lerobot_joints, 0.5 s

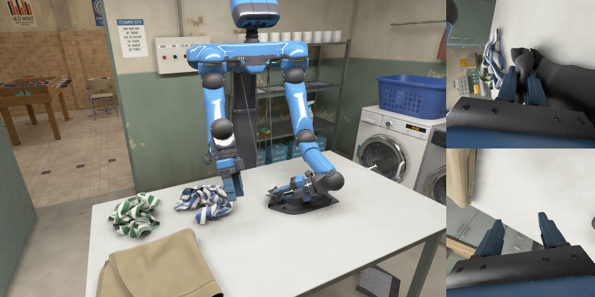R joints 6 38 94 8 -106 -59, 688 -250 1001, 44 9 -89, -76 56 -32, 60. L joints -8 39 51 62 -110 -14, 545 -39 878, -46 -77 -45, 27 36 -89, 19. Torso joints 614. Base. Camera 1395 -415 1476, -91 16 -39, 19 98 -3
{"right_j1.pos": 6.2, "right_j2.pos": 37.8, "right_j3.pos": 94.3, "right_j4.pos": 8.4, "right_j5.pos": -106.1, "right_j6.pos": -58.9, "right_grip.pos": 64, "left_j1.pos": -8.3, "left_j2.pos": 38.8, "left_j3.pos": 50.6, "left_j4.pos": 61.5, "left_j5.pos": -109.7, "left_j6.pos": -13.9, "left_grip.pos": 20, "t1.pos": 613.7, "forward.pos": 0.0, "left.pos": 0.0, "turn_left.pos": 0.0}

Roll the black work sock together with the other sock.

{"right_j1.pos": 6.2, "right_j2.pos": 37.8, "right_j3.pos": 94.4, "right_j4.pos": 8.5, "right_j5.pos": -106.2, "right_j6.pos": -58.9, "right_grip.pos": 64, "left_j1.pos": -6.2, "left_j2.pos": 37.1, "left_j3.pos": 63.9, "left_j4.pos": 56.2, "left_j5.pos": -111.7, "left_j6.pos": -9.0, "left_grip.pos": 28, "t1.pos": 613.7, "forward.pos": 0.0, "left.pos": 0.1, "turn_left.pos": 0.0}
